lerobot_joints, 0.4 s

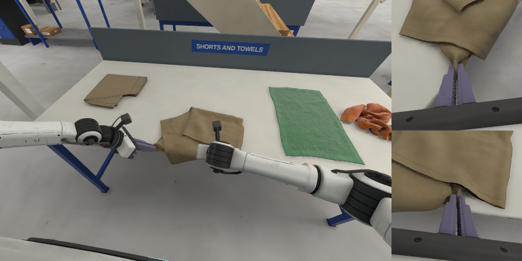R joints 55 16 -86 97 -159 82 82, 516 -14 818, 58 0 -82, 1 -100 0, 4. L joints 82 65 -117 105 -109 23 8, 497 252 821, 43 -38 -82, -66 -75 0, 5. Torso joints 400. Base. Head 9 49. Camera 147 12 1366, 65 10 -75, 15 -99 0
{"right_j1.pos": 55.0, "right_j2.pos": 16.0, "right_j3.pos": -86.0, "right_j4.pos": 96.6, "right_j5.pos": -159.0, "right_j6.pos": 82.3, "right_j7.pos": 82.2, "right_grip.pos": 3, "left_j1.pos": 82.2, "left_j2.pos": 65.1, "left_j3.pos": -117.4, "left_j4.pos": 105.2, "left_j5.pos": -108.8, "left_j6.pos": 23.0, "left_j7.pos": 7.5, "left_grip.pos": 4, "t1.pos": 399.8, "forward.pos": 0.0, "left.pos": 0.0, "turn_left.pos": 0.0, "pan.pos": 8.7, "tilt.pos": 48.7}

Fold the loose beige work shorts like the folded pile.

{"right_j1.pos": 59.8, "right_j2.pos": 16.9, "right_j3.pos": -87.4, "right_j4.pos": 99.8, "right_j5.pos": -154.0, "right_j6.pos": 84.1, "right_j7.pos": 84.1, "right_grip.pos": 2, "left_j1.pos": 85.9, "left_j2.pos": 67.4, "left_j3.pos": -116.9, "left_j4.pos": 107.9, "left_j5.pos": -105.0, "left_j6.pos": 26.5, "left_j7.pos": 4.8, "left_grip.pos": 0, "t1.pos": 401.0, "forward.pos": 0.0, "left.pos": -0.1, "turn_left.pos": 0.0, "pan.pos": 8.6, "tilt.pos": 48.7}
